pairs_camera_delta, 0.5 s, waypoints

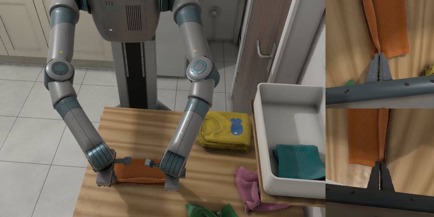R -197 278 1316, 4 47 88, -8 88 -47, 4. L 40 282 1312, 3 40 92, 8 -91 40, 3. Base. Camera 1184, -1 -68 -74

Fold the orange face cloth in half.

R: position x=+0 y=+0 z=+0 rotation rx=+0.1 ry=+0.0 rz=+0.0 grip=+11 | L: position x=+1 y=+0 z=+0 rotation rx=+0.1 ry=+0.3 rz=-0.3 grip=+14 | base forward=+0 left=+0 turn_left=+0.0
